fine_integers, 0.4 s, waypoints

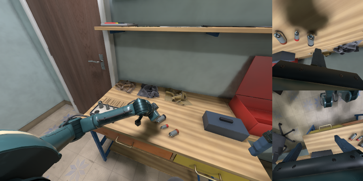R 362 -316 997, 0 0 -100, 0 100 0, 110. L 542 60 865, 65 -27 -71, 60 76 25, 0. Base. Head 20 34. Camera 112 30 1311, 77 28 -56, 34 -94 0
36190,-31606,99745,12,-31416,5,11000,54185,6001,86466,8789,21878,-156,0,0,0,0,3514,6004

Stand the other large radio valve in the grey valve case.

36191,-31623,99771,11,-31416,5,11000,53993,5584,85818,8442,22032,-780,1400,-19,7,0,3511,6005
